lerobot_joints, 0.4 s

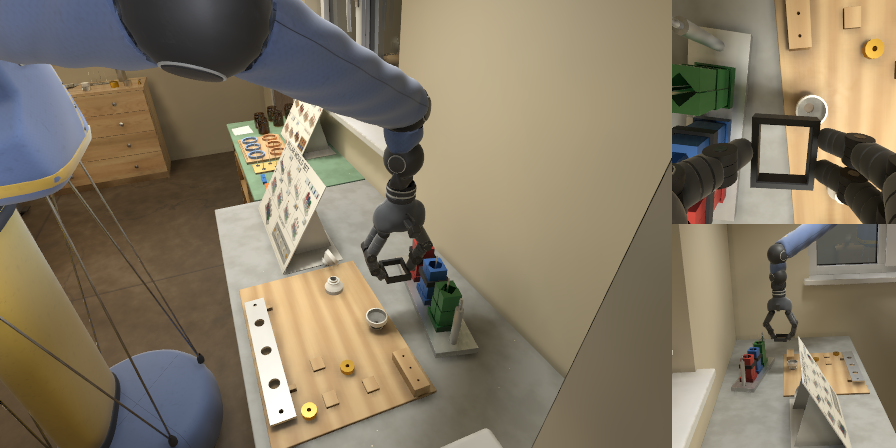R joints 94 48 -118 88 -65 3 -41, 799 -427 922, -1 0 -100, -99 16 1, 53, tips 0 -38 176, 15 38 178, -15 38 178. Torso joints 854. Base. Camera 462 -1011 1471, 27 79 -54, 94 -34 -4
{"j1.pos": 93.6, "j2.pos": 47.9, "j3.pos": -118.3, "j4.pos": 88.1, "j5.pos": -65.0, "j6.pos": 3.3, "j7.pos": -40.7, "grip.pos": 35, "thumb_x.pos": 0.0, "thumb_y.pos": -38.2, "thumb_z.pos": 176.3, "index_x.pos": 15.2, "index_y.pos": 37.5, "index_z.pos": 177.7, "middle_x.pos": -15.2, "middle_y.pos": 37.5, "middle_z.pos": 177.9, "t1.pos": 853.5, "forward.pos": 0.0, "left.pos": 0.0, "turn_left.pos": 0.0}

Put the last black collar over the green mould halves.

{"j1.pos": 92.9, "j2.pos": 42.6, "j3.pos": -117.7, "j4.pos": 70.5, "j5.pos": -66.7, "j6.pos": 10.1, "j7.pos": -48.1, "grip.pos": 25, "thumb_x.pos": 0.0, "thumb_y.pos": -32.2, "thumb_z.pos": 175.0, "index_x.pos": 15.2, "index_y.pos": 32.7, "index_z.pos": 176.8, "middle_x.pos": -15.2, "middle_y.pos": 32.7, "middle_z.pos": 177.0, "t1.pos": 853.3, "forward.pos": 0.0, "left.pos": 0.0, "turn_left.pos": 0.0}
